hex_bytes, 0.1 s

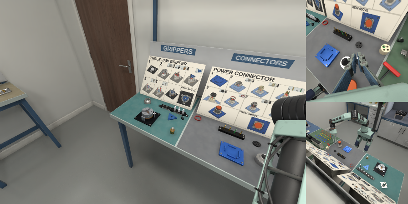R 616 511 309, -15 75 65, 97 -2 24, 6. Base. Camera 607, 0 59 81, 100 0 0

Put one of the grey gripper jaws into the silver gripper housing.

8AF7328567E9800811FFF800800800
